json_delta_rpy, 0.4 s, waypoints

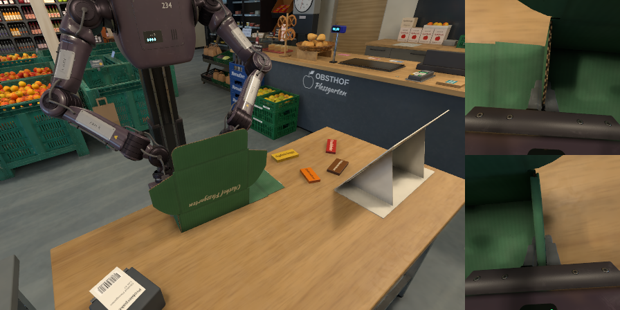R 457 -159 810, 33 -2 -94, -2 -100 1, 9. L 471 102 802, 33 -1 -94, -4 -100 0, 2. Base. Camera 1125 -273 1427, -75 40 -53, 50 86 -5

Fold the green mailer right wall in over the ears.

{"right": {"position": {"x": -0.5, "y": 0.1, "z": -12.5}, "rotation": {"roll": -1.6, "pitch": -0.5, "yaw": -0.1}, "grip": 0.21}, "left": {"position": {"x": 0.3, "y": 1.3, "z": -3.4}, "rotation": {"roll": 0.2, "pitch": -0.8, "yaw": 0.0}, "grip": 0.00}, "base": {"forward": 0.0, "left": 0.1, "turn_left": 0.0}}
